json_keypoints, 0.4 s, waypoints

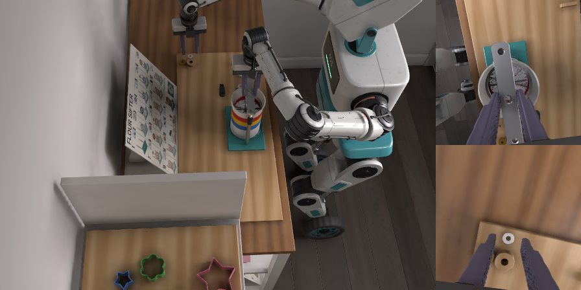R 614 -317 49, 0 0 -100, -100 -8 0, 42. L 414 48 252, -1 0 -100, 100 -1 -1, 27. Base. Camera 602 1020 1569, -5 -50 -86, -100 5 2
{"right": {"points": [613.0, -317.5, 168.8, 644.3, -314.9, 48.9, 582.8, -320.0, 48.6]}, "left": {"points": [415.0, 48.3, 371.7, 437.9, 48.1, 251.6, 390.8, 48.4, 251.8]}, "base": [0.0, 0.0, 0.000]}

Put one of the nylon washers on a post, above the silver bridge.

{"right": {"points": [612.4, -316.6, 144.7, 623.6, -315.7, 24.8, 602.0, -317.5, 24.7]}, "left": {"points": [415.2, 48.2, 347.3, 425.1, 47.9, 227.2, 403.6, 48.3, 227.4]}, "base": [-0.1, 0.0, 0.000]}
